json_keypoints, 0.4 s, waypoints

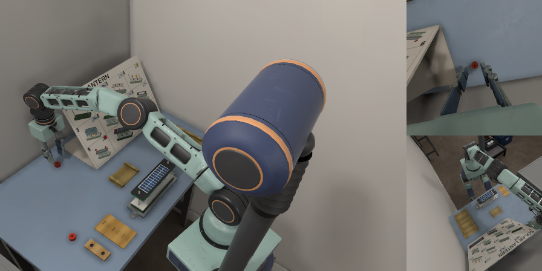R 690 191 70, 0 -1 -100, -28 96 -1, 38. Base. Camera -154 472 1025, 41 -59 -70, -72 -68 15
{"arm": {"points": [690.1, 191.8, 189.6, 698.6, 163.1, 69.8, 682.2, 219.1, 69.4]}, "base": [0.0, 0.0, 0.000]}

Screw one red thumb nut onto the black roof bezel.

{"arm": {"points": [693.2, 193.8, 144.8, 701.7, 165.1, 25.0, 685.3, 221.1, 24.7]}, "base": [-0.1, 0.0, 0.000]}
